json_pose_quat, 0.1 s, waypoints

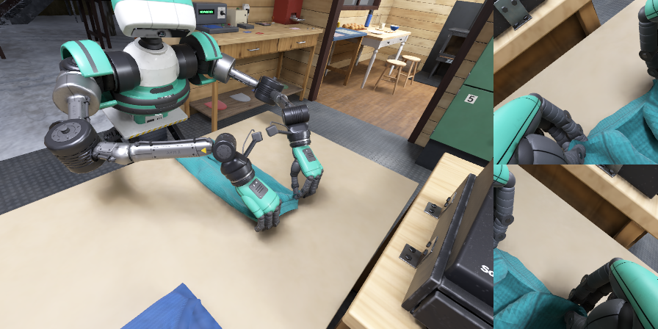R 690 -61 838, -4 14 -99, 99 16 -1, 0, tips 17 47 121, 22 59 126, 4 57 125, -13 53 122, -28 55 109. L 691 85 837, -4 -14 -99, -99 15 1, 0, tips 17 -49 120, 23 -60 126, 4 -56 125, -12 -52 122, -28 -54 110. Base. Camera 924 -430 1331, -51 61 -61, 71 69 9
{"right": {"position": [0.690, -0.061, 0.838], "rotation": [0.059, -0.646, -0.760, -0.042], "gripper": 0.000, "thumb": [0.017, 0.047, 0.121], "index": [0.022, 0.059, 0.126], "middle": [0.004, 0.057, 0.125], "ring": [-0.013, 0.053, 0.122], "little": [-0.028, 0.055, 0.109]}, "left": {"position": [0.691, 0.085, 0.837], "rotation": [0.060, 0.649, -0.757, 0.041], "gripper": 0.000, "thumb": [0.017, -0.049, 0.120], "index": [0.023, -0.060, 0.126], "middle": [0.004, -0.056, 0.125], "ring": [-0.012, -0.052, 0.122], "little": [-0.028, -0.054, 0.110]}, "base": [0.000, 0.000, 0.000]}

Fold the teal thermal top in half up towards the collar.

{"right": {"position": [0.690, -0.061, 0.856], "rotation": [0.061, -0.649, -0.757, -0.037], "thumb": [0.020, 0.071, 0.107], "index": [0.020, 0.039, 0.117], "middle": [0.004, 0.048, 0.121], "little": [-0.028, 0.056, 0.109]}, "left": {"position": [0.691, 0.085, 0.856], "rotation": [0.065, 0.652, -0.755, 0.037], "thumb": [0.017, -0.054, 0.118], "index": [0.021, -0.048, 0.122], "middle": [0.004, -0.052, 0.123], "little": [-0.028, -0.054, 0.109]}}
